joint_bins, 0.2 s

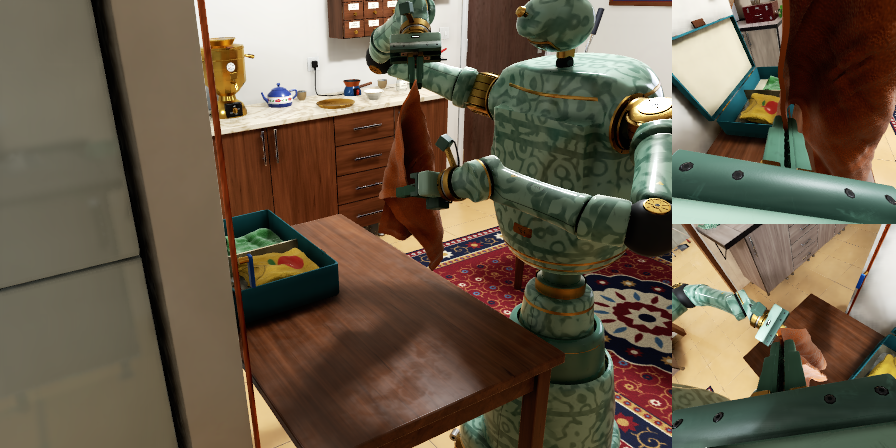R joints 122 54 -70 124 130 -79 48, 398 -96 1311, 43 63 -65, 82 -57 -1, 4. L joints 75 40 -74 115 90 -33 -19, 473 -32 1096, 25 -91 -34, -93 -13 -34, 3. Torso joints 342. Base. Camera 1131 953 1520, -41 -83 -38, -88 46 -5

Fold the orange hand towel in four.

128 128 128 128 128 128 128 0 128 129 128 129 128 128 128 0 128 128 128 128
